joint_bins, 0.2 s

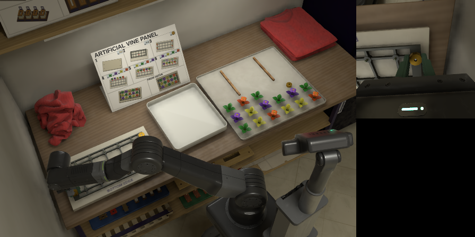R joints -58 61 42 0 76 -118, 488 552 45, 0 0 -100, 8 100 0, 25. Torso joints 411. Base. Camera -439 561 1520, 53 -30 -79, -55 -84 -5

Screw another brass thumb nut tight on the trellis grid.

128 128 127 128 128 208 45 128 128 128 128
